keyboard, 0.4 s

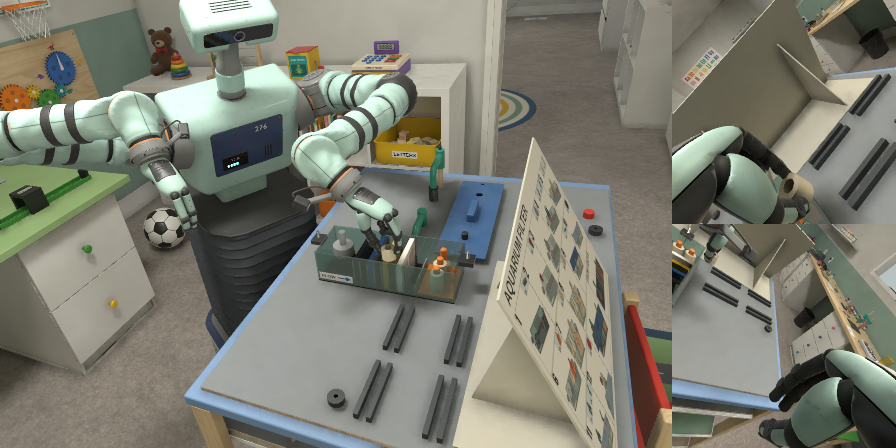R -310 403 711, 1 100 0, 55 0 -84, 17, tips 12 24 105, 20 54 105, 5 55 106. L 35 475 674, 20 97 -14, -82 24 51, 10, tips 13 -23 104, 13 -55 105, 5 -36 54. Base. Camera 1364, -6 52 85, 99 11 0

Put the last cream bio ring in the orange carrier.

R> d1 L> d87 f12 w53 q7 x10 middle 0 -1 -1
